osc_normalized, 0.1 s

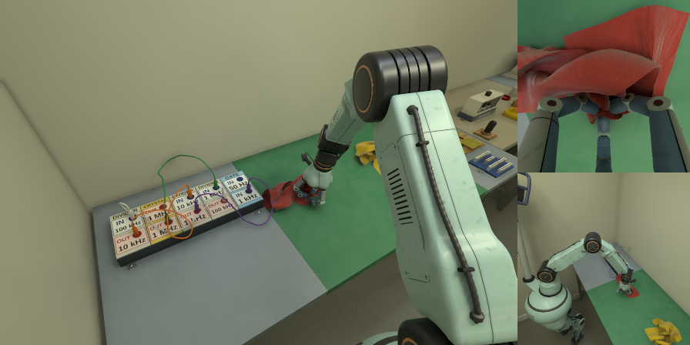R 347 -402 8, 12 7 -99, -86 -49 -14, 10, tips 0 -13 130, 13 7 129, -9 5 129. Base. Camera 136 206 671, 43 -62 -66, -81 -58 1

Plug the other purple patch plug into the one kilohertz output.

[0.006, 0.002, 0.043, 0.000, 0.000, 0.000, 1.00, 0.000, 0.008, 0.000, 0.000, 0.000, 0.000, 0.000, 0.000, 0.000, 0.000, 0.000, 0.000]
